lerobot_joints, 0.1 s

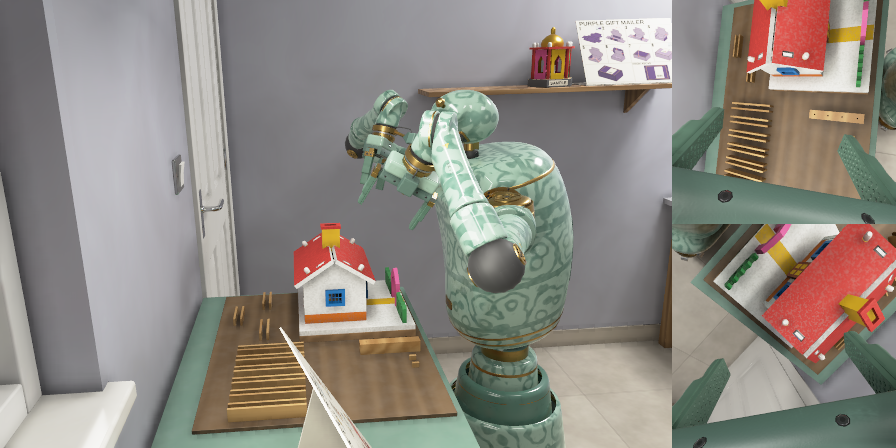R joints 116 42 -51 135 -114 133 82, 337 -137 1130, 28 21 -94, 47 82 32, 110. L joints 95 68 -25 135 159 -124 13, 358 238 1151, 40 -41 -82, -87 12 -48, 110. Torso joints 237. Base. Camera 566 1457 1479, -8 -96 -28, -100 9 -3
{"right_j1.pos": 116.1, "right_j2.pos": 41.6, "right_j3.pos": -50.6, "right_j4.pos": 135.0, "right_j5.pos": -113.9, "right_j6.pos": 132.9, "right_j7.pos": 82.3, "right_grip.pos": 100, "left_j1.pos": 94.5, "left_j2.pos": 68.4, "left_j3.pos": -25.1, "left_j4.pos": 134.8, "left_j5.pos": 159.3, "left_j6.pos": -123.7, "left_j7.pos": 13.2, "left_grip.pos": 100, "t1.pos": 237.2, "forward.pos": 0.0, "left.pos": 0.0, "turn_left.pos": 0.0}

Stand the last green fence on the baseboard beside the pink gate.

{"right_j1.pos": 116.5, "right_j2.pos": 46.0, "right_j3.pos": -47.8, "right_j4.pos": 133.9, "right_j5.pos": -113.7, "right_j6.pos": 134.9, "right_j7.pos": 87.8, "right_grip.pos": 100, "left_j1.pos": 94.7, "left_j2.pos": 68.4, "left_j3.pos": -25.3, "left_j4.pos": 134.8, "left_j5.pos": 159.3, "left_j6.pos": -123.8, "left_j7.pos": 13.4, "left_grip.pos": 100, "t1.pos": 237.2, "forward.pos": 0.1, "left.pos": -0.1, "turn_left.pos": 0.0}
